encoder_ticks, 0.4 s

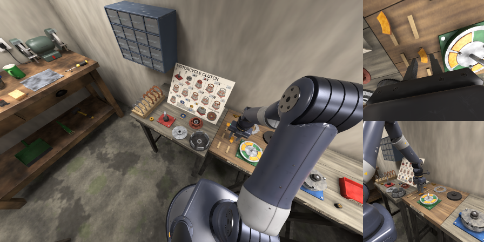R joints -14 44 95 1 41 13, 475 106 43, 0 1 -100, 0 -100 -1, 33. Torso joints 520. Base. Camera 3 193 715, 49 31 -81, 53 -85 0
1888,2544,3132,2055,2518,2200,33,520,0,0,2048

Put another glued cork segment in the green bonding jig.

1884,2573,3132,2046,2487,2202,33,520,0,0,2048
